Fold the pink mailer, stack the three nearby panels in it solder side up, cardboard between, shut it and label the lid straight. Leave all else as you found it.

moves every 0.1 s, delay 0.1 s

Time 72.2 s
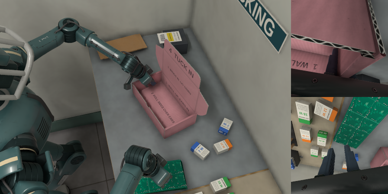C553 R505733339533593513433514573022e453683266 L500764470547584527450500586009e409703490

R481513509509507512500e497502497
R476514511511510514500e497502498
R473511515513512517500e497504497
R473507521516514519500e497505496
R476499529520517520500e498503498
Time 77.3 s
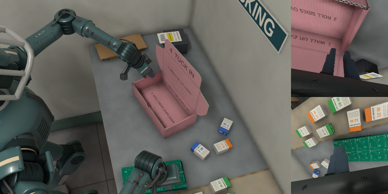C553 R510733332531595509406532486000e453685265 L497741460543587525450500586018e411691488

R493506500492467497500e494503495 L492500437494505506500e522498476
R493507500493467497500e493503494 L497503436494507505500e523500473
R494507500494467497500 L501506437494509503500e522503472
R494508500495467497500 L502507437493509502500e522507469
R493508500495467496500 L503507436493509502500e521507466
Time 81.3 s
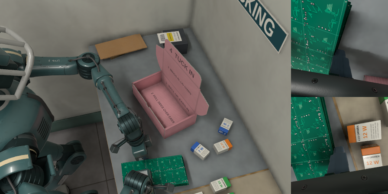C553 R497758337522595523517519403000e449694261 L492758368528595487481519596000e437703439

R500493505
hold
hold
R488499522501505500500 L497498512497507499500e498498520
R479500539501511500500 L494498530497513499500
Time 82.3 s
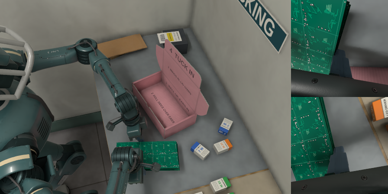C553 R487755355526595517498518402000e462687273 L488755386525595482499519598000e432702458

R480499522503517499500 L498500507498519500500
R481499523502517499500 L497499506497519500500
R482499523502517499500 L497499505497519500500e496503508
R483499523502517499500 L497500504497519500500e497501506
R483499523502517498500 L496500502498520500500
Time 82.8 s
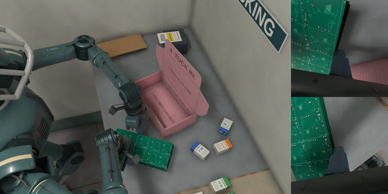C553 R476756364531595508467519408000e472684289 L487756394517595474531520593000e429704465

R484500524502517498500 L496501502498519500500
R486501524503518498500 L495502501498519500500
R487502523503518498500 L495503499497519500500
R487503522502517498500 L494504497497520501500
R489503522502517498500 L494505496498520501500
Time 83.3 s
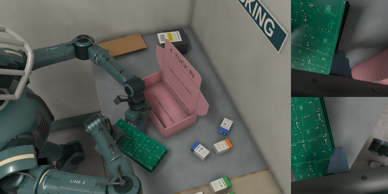C553 R467758373532595497438519423000e480684311 L487757398508595470560519578000e428706467

R490503522502518498500 L493505495498519501500
R490503523502518497500 L492505495498519501500
R491504523502518497500 L491505495498519501500
R493504522503518497500 L491506495498520501500
R494505522503517497500 L490507494498520502500
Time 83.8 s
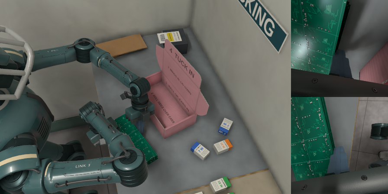C553 R458761382529595486417518448000e482687330 L485761400498595469582519554000e428709465

R494507522502517497500e497506528 L489509493498519502500
R496509520502517497500e495507527 L489511493498518502500
R500510514502511497500 L490512493498512502500e502505494
R503509507501504499500 L493510494498506502500
R499503502500500502500 L501504497499502498500
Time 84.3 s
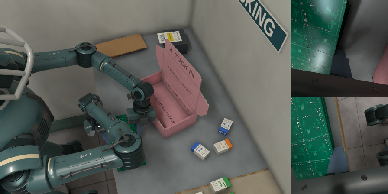C553 R452767391524595479405518474000e480693344 L483766400490595471594519528000e430711461

R492497499499500506500 L508499498501501494500
R488489497499500508500 L512490501502501492500
R488480497499500507500 L511481503502500493500
R493467498499500504500 L508467502501500496500
R496459499 L504458501500500498500
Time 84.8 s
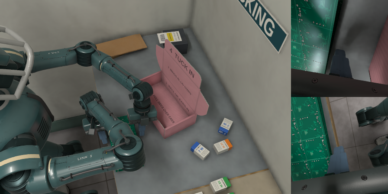C553 R448763390514596477404508475000e480693342 L487763400498596474596509526000e430709462

R498471499 L501470500
R499489500 L500489501
hold
hold
R500500500
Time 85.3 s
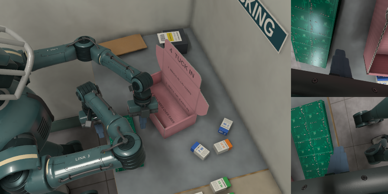C553 R447752390513596476404507474000e480687341 L488752400500596474596507526000e430703462

hold
hold
L499500499
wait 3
R509499489502513498500 L492500509503487501500e495493512
R517498478504526496500 L483499517506473503500e489489523
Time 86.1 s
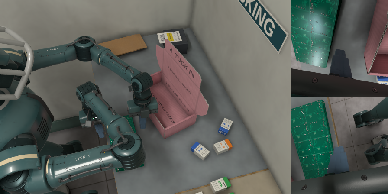C553 R447752390513596476404507474000e480687341 L488752400500596474596507526000e430703462

R521498472505531495500 L479498521507468503500
R521499473504531495500 L479499521507468503500
R521499473504532496500 L479498521508467503500
R520498473504532496500e496496460 L479498521508467504500
R520498473504532495500 L479498521507467503500
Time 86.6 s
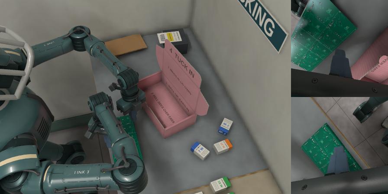C553 R458751377508597478405514528000e482687321 L478751410507599487568505573000e424698473

R521498474504531495500 L478498522507467503500
R521498474504531495500 L477499521507468504500e492488510
R521498474504531495500 L478499520507468504500e493488508
R520498474505531495500 L478498520508468503500e493491508
R520500475504530495500 L478499519508469503500
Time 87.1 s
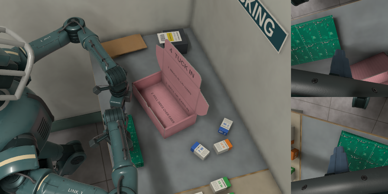C553 R469750363504598483438516577000e477686299 L466750421503600504514496599000e419693479

R517509479503525496500 L481508516506474502500
R512517485502518497500 L486516512504480502500
R506513493501510499500 L493513506502489502500
R502504498
hold
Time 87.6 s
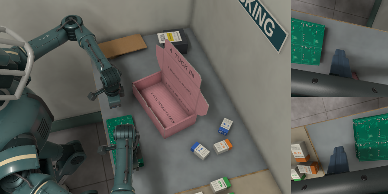C553 R477754353503599487474514596000e472690287 L457754428496599513474487596000e417694483

hold
R501505499500500499535 L506503501500502499535
R502510498500501498500 L511506501501504499500
R501513499 L508511500
R500513501 L503515499
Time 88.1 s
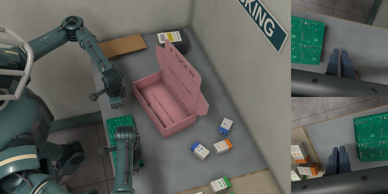C553 R478756353504599487475514596007e472691287 L460756428497599514476486596011e418695482

R500512502 L500516499
R500511502 L500514498
R499507504 L501509495
R498503507 L502504492
R498500509 L503500491
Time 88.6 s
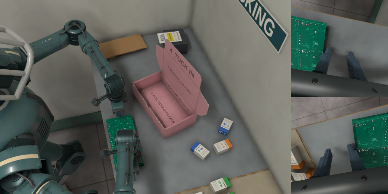C553 R477762354504599487476514596035e473693288 L460763427497599514477486596035e419698480

R498500509 L502499492
R499500506 L501499494
hold
hold
R499494505 L501494495
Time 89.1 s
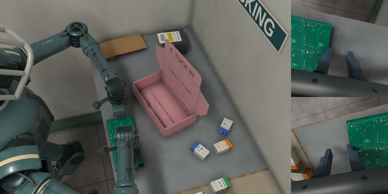C553 R477763356504599485476515596033e475693291 L461763425496599515476485596033e421699478

R499487506 L501488494
R499477506e499486499 L501477494
R499468506 L501468495
R503464509 L504463499e498480501
R509465515502498501500 L507465504498499500500e496480503
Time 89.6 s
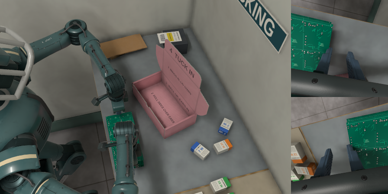C553 R477754357504599485476516596033e474689291 L461754425496599516476484596032e421695478

R521475526502495501500 L515476513498497500500
R530487535502494500500 L521488522498496499500
R535496540502493500500 L525496526498496499500
R536498542503493500500 L525499527498495499500
R536499542503493500500e509498540 L525500527498495499500
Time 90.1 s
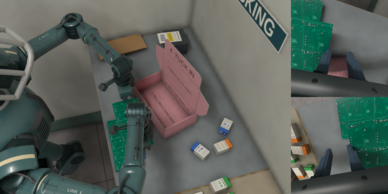C553 R489744368505599485470516594033e478685303 L469744436495599515470484594032e418689480

R536500542502493500500 L526500527498495499500
R536499543502493500500 L526500527498495499500
R535500543503492500500 L526501526499495499500
R535499543503492500500 L526501526499495499500
R534499543503493500500 L526500525498495499500e507499491
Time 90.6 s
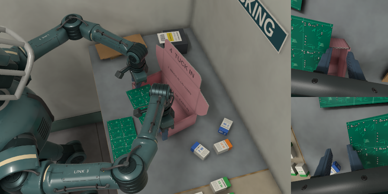C553 R509745388506599485460516590033e481686326 L481745453494599514459484590032e418691480

R531499541503493500500 L524500523498495499500
R527499537503494500500 L522499519499496499500
R520499530502495500500 L518500514499497499500
R509500520502496500500 L511499505
L505499498
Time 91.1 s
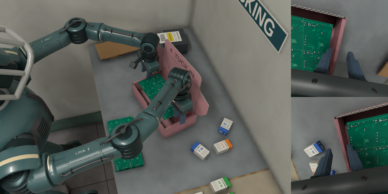C553 R526745404507599486452516586033e477690352 L492745467492599514451484586032e423692475

hold
R497499506
hold
hold
R497512505502499501500 L504511493
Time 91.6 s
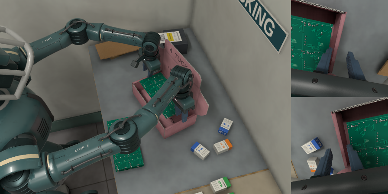C553 R527745406508599486451516586033e476690354 L493746468492599514451484586032e423692475

R498524504 L505523492
R498532504 L505531492
R497532506e500513501 L503531493498501499500e502510499
R496530506 L502529494e501513498
R496527506 L502526493e500515498
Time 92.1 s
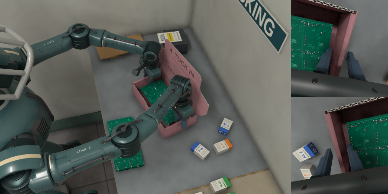C553 R527758405508599486452516586033e476696354 L493759467492599514451484586033e424697473

R496520506 L502520493e501512498
R496512506 L502511494
R497506504 L501505496
R499502502 L500501498
R500500500 L499500501
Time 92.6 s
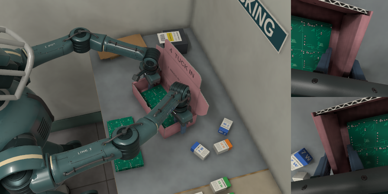C553 R527766405508599487451516586034e476701355 L493766467492599514451484586033e424702473

R500500498 L498500502
R500500498 L499500502
hold
hold
hold
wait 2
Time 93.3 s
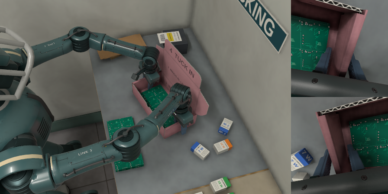C553 R527766404507599488451514586035e477701353 L493766468493599512452486586035e423702475

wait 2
R500479499 L500478500
R500457499e502476496 L500456500
R500445500e499469496 L500445500
R497450499 L498450501500500499500
R485467494501500501500 L487465508499496496500
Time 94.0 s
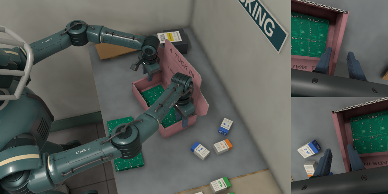C553 R527749404508599488450514586035e477693352 L492749468494599512452486586035e422695476

R470484489 L475479515498491492500
R461493485502501501500 L467487520497488489500e455494545
R455495479502502502500 L461490525496484485500e441496548
R453498472502503502500e503493451 L457494529495480483500
R456504463500505501500e500496450 L456501531493477481500
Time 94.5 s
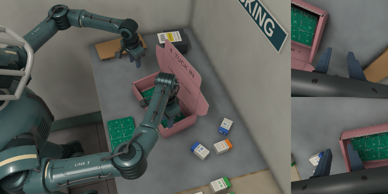C553 R509741396506599492452510587035e481685333 L477739478512599509433501574035e403689494

R462509455499507501500e497500448 L457507531491476479500
R466513451499508501500e494503449 L458511532491475478500
R468514451498509500500 L458510532491475478500
R469514451498509500500 L458509533490475479500
R469515450498509500500 L458510534490475479500
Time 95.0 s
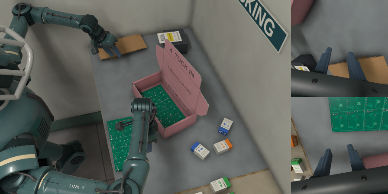C553 R490745372505599490464512592035e479685306 L454743494547588508416541536035e359696507

R468515450498509500500 L458510535491475479500
R471513455498508500500 L458509535491475479500
R483508473499505500500 L458508535491475478500
L461511534492476479500e449498473
Re500497500 L475522526494483485500e474505485
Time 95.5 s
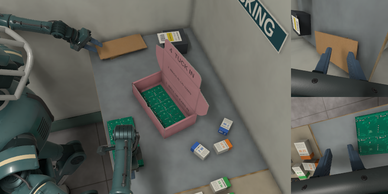C553 R477751351505599487476513596035e471689285 L431748513572566523434575491035e321696497

L490529515496491492500
L498520507498496497500
L500508502
hold
hold
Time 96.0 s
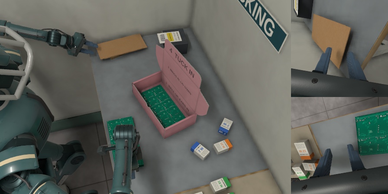C553 R478751351504599487476514596035e471689285 L426757518575559529445581479035e315699493

R500500500 L508506505
L516512508
L518515509
L516511507
L511498504501500498500
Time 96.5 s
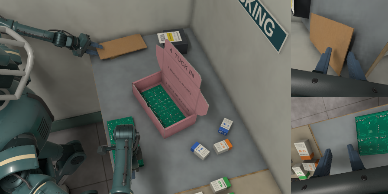C553 R478751351504599487476514596035e471689285 L432761522575559529445581479035e321700497

L506484501501500497500
L504473502502500495500
L506468502502500494500
L508466503502500493500
L507468503503500493500
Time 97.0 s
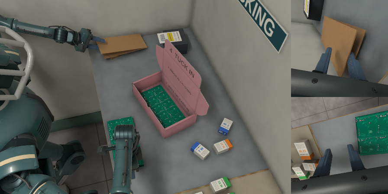C553 R478751351504599487476514596035e471689285 L436750523580552531451585481035e321699497

L504480502502500495500
hold
hold
L500500500
L500500500500500500465
hold
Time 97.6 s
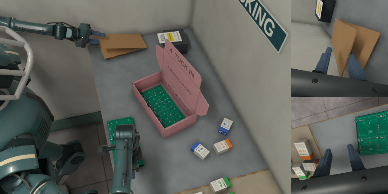C553 R478751351504599487476514596035e471689285 L438743524582547532456588483035e320699496

hold
hold
hold
hold
hold
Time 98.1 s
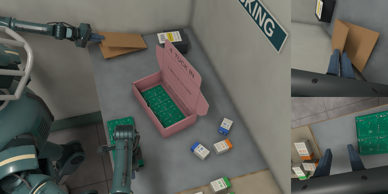C553 R478751351504599487476514596035e471689285 L438743524582547532456588483004e320699496

hold
hold
hold
L500500500
L503489501500500501500
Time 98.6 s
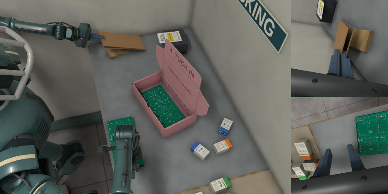C553 R478751351504599487476514596035e471689285 L438743524583546532458589484002e320700496

L506477501
L506465498500501500500
L504459492501504499500
L505466472501514499500e495499497
L508478451500524499500e497501498
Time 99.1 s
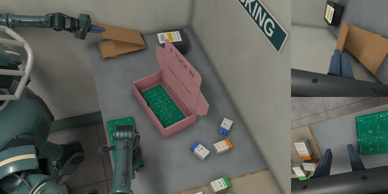C553 R478751351504599487476514596035e471689285 L440728522584546529456589486001e319698496

L510486439499530499500e500502501
L509491434499532499500
L507494433500533498500
L506496433499534497500
L509498435498535497500
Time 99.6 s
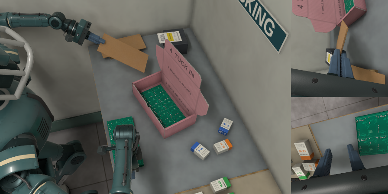C553 R478751351504599487476514596035e471689285 L445722489587544480457590511001e321698497

L516500442498534497500
L531503458499529497500
L546504476499524498500
L554504489499520499500
L556503495499517498500
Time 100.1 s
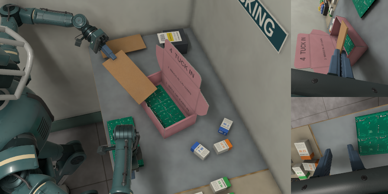C553 R478751351504599487476514596035e471688285 L461723466566540436471592528001e346697506

Re500501500 L556503496499515498500e574516495
L557504495499513499500e574527486
L557506492499511500500e573530477
L552506489500508500500e565524472
L533504491500504500500e541516479
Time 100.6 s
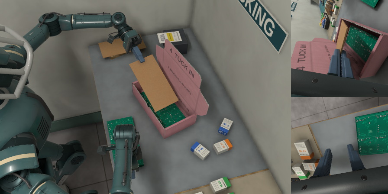C553 R478751351504599487476514596035e471688285 L491725463547537420481593532001e386705502

L512501497e514505492
hold
hold
hold
hold
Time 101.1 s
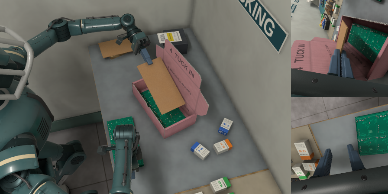C553 R478751351504599487476514596035e471689285 L496725462546537419482593533001e396709497

L501499501
L501499501
hold
hold
L502517497
L504534493
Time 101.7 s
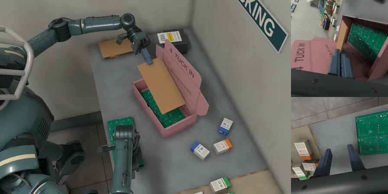C553 R478751351504599487476514596035e471689285 L496725462546537419482593533001e397709497

L505540491
L505535492
L504528493
L503522496
L501512498
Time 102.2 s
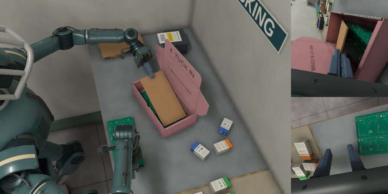C553 R478751351504599487476514596035e471689285 L499744458545537419482593533001e399718494

hold
hold
hold
hold
hold
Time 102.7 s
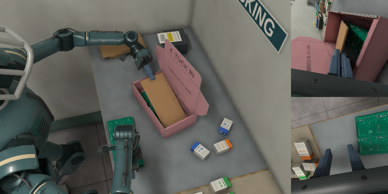C553 R478751351504599487476514596035e471689285 L499746458546537419482593532001e399719493

hold
hold
hold
hold
hold
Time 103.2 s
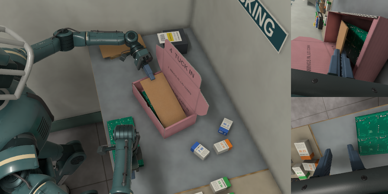C553 R478751351504599487476514596035e471689285 L499746458546537419482593532001e399719493

hold
hold
hold
hold
hold
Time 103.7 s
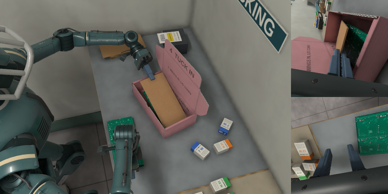C553 R478751351504599487476514596035e471689285 L499746458546537419482593532001e399719493

hold
L501497497508500504540e504486503
L502495494515500508540
L502495495518500510540
L501501498518500510534
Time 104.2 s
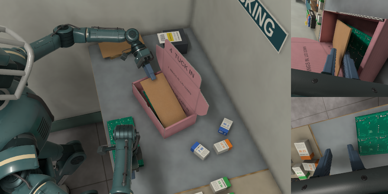C553 R478751351504599487476514596035e471689285 L500744456543551425475586544020e401714494

R500500500 L502504498519500510500
L502506497519500510500e516473492
L501508499519500510500
L500511502519500510500
L499513502518500510500
